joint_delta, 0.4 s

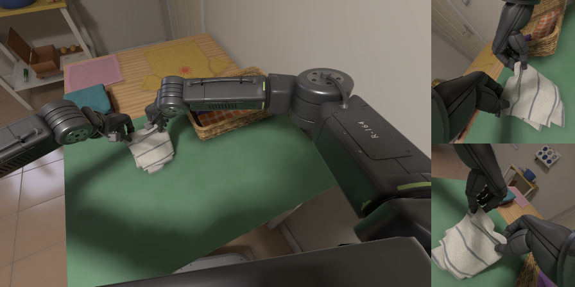R joints 80 11 -95 87 56 -53 50, 532 113 903, -4 6 -100, 79 61 1, 0, tips 14 32 105, 18 47 106, 2 44 107, -11 38 103, -23 40 92. L joints 61 62 -73 117 52 -57 44, 506 196 904, -2 -6 -100, -95 31 -1, 0, tips 11 -35 104, 20 -44 106, 3 -48 105, -11 -38 102, -23 -40 91. Torso joints 713. Base. Head -8 55. Camera 126 -8 1372, 57 -8 -82, -14 -99 0

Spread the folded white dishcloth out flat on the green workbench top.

R535504542473461562497499t500513496i499492497m501494497r500500500l500500500 L534520554472518567459500t503489496i498510496m501503498r500500500
